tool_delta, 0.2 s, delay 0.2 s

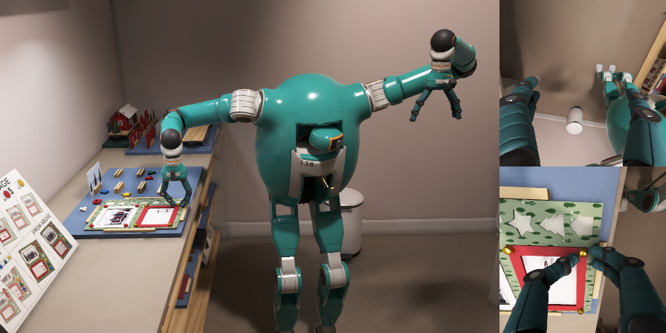R -281 702 1514, 0 100 -1, 100 0 6, 16, tips 0 -14 145, 12 17 146, -12 20 146. L 587 410 1490, 0 100 0, -99 0 -13, 126, tips 0 75 145, 12 -74 147, -12 -74 147. Base. Camera 745, -1 35 93, 100 3 0

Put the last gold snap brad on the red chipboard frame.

R500500497500500500512t500489501i500502500m500500500 L500500500 B500500500
